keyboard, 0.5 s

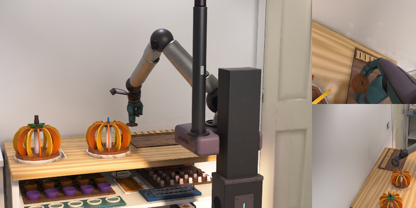R -120 517 2522, 0 100 0, 0 0 100, 50, tips 15 13 124, 24 77 126, 6 79 125, -10 41 60, -21 40 54. Base. Camera 637, 0 17 99, 100 0 0

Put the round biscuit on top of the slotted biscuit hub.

> a64 r71 s91 x15
